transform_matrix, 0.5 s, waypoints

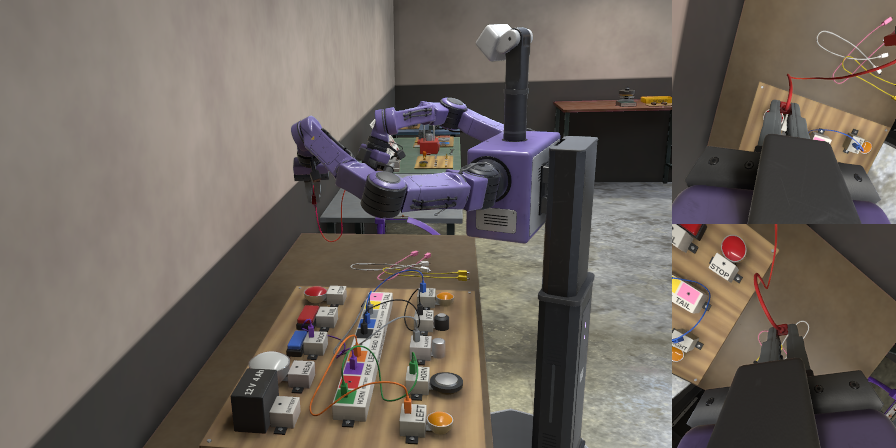R 474 120 292, 29 27 -92, 89 -43 15, 12. L 532 296 300, 19 -34 -92, -87 -50 0, 12. Base. Camera -438 1757 749, 50 -81 -29, -86 -51 -4
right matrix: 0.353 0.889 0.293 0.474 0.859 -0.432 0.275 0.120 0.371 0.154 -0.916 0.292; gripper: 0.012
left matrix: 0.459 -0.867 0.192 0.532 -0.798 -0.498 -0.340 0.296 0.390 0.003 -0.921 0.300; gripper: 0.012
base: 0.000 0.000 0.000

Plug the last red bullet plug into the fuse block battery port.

right matrix: 0.426 0.864 0.268 0.432 0.733 -0.503 0.458 0.212 0.531 0.001 -0.848 0.348; gripper: 0.000
left matrix: 0.440 -0.868 0.231 0.557 -0.775 -0.497 -0.390 0.328 0.453 -0.007 -0.892 0.350; gripper: 0.000
